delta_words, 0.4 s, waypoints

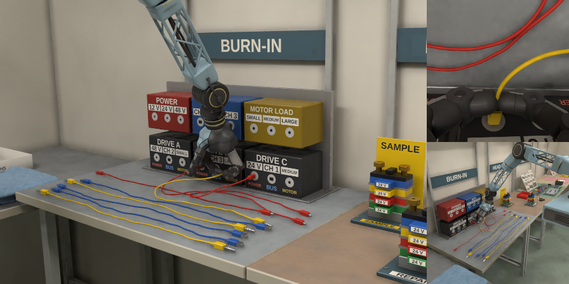R 19 436 1620, 12 94 31, -80 -10 60, 0, tips 0 -12 157, 30 107 171, 0 9 159, -30 105 171. Camera 1330, -1 20 98, 100 3 0

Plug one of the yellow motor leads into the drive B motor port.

R left 6 up 13 near 1 tipnear 1 ccw 1 open 21t500489501i500515488m500512501r500519486
